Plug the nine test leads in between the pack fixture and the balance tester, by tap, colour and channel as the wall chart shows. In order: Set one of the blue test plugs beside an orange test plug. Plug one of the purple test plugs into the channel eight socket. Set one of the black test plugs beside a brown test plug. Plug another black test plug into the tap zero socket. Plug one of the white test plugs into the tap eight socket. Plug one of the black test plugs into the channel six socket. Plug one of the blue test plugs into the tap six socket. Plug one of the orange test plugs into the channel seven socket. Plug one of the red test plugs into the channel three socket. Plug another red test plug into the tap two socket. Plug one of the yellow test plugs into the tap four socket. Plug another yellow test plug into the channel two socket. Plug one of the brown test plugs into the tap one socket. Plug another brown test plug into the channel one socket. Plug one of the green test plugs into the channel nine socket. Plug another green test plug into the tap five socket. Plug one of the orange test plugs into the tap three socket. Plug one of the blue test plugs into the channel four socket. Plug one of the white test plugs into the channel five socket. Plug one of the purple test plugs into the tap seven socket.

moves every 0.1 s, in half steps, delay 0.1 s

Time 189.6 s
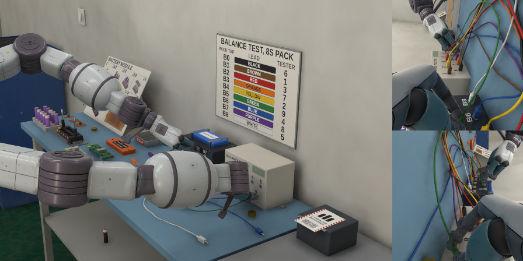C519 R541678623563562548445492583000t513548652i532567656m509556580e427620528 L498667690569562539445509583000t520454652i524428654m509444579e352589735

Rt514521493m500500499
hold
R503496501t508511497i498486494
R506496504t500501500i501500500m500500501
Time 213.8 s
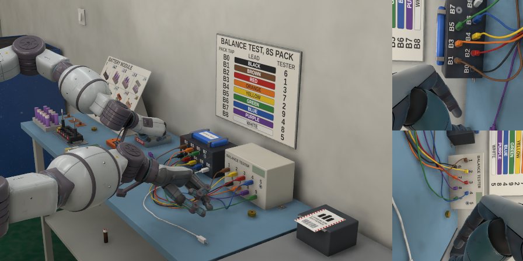C519 R505667581566561457560491580005t521540653i524576655m508554593e395615486 L461667723491562578402509482006t521461653i524423655m509446593e352592737

R491530478498538501500 L495530525501466502500
R494530483498534501500 L499528521503470501500
R499528489498524501500 L501526515502478499500
R501524493498514501500 L502522508
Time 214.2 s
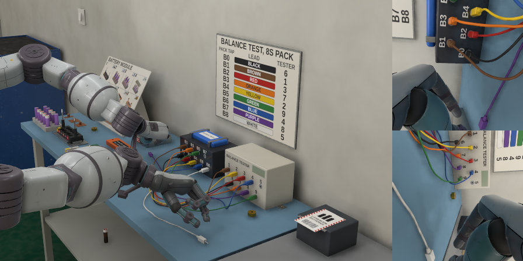C519 R503673577555562443577491564005t521540653i524576655m508554593e401612491 L460673727475562574408509461006t521461653i524423655m509446593e357599732

R499516498 L500514504500496500500e507506492
R497508499
hold
hold
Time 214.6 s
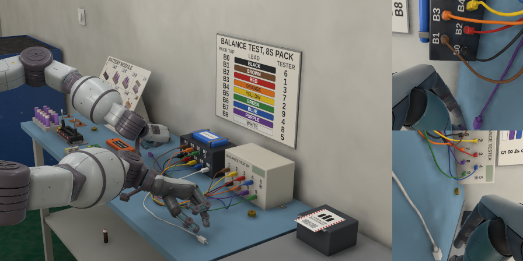C519 R503675576553561442578491562005t521540653i524576655m508554593e402612493 L460674728473562574409509460006t521461653i524423655m509446593e357600731

R501512502 L501514502500502500500
R499522503 L499528503500504500500
R498528501 L499534503
R500528500 L500530500
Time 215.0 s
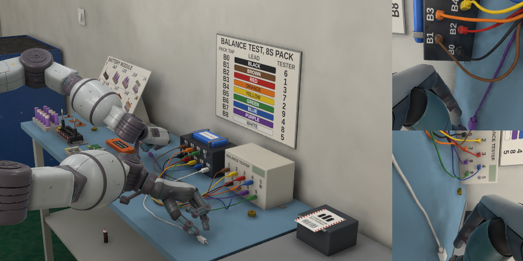C519 R502679576553561442578491562005t521540653i524576655m508554593e403612493 L460679728474562574408509461006t521461653i524423655m509446593e357603732

R500524500 L500524500
R500520500 L500518500
R499516498 L500514500
R499512498 L499514498e503502496
